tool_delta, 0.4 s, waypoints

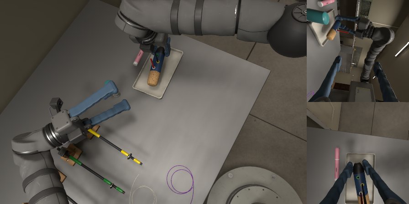R -78 676 432, 12 96 24, 96 -6 -26, 30. L -174 544 215, 87 1 50, 0 -100 2, 102. Camera 1579, -14 93 34, 99 15 0

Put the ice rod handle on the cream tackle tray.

R498500507500500500470 L500500500
